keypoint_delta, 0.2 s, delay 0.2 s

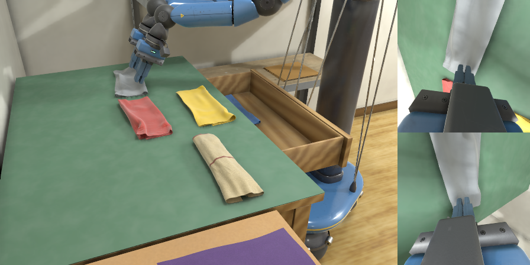R -251 471 1317, -45 88 -15, -84 -47 -27, 6. L -210 469 1174, -45 88 -15, 84 47 27, 6. Base. Camera 1312, -1 50 86, 100 2 0

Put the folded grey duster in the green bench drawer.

R500518499504502501496498499 L499519500506503501498499499 B500500500
